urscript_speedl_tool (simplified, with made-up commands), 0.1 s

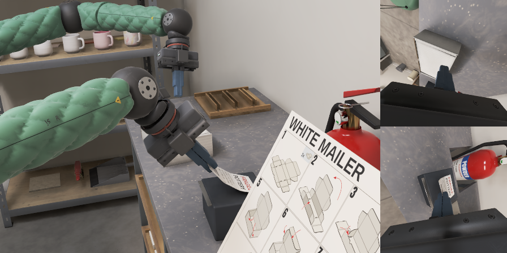R 7 396 838, 58 78 24, 78 -62 13, 0. L -63 405 1343, -5 86 -51, 92 24 32, 0. Base. Camera 1331, -3 36 93, 100 7 0

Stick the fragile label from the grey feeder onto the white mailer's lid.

right: speedl(in_tool([0.006, 0.092, -0.069, 0.00, 0.00, 0.00]), a=5)
right: rq_move(255)
left: speedl(in_tool([0.000, 0.000, 0.000, 0.00, 0.00, 0.00]), a=5)
left: rq_move(255)
set_base([0.000, 0.000, 0.00])
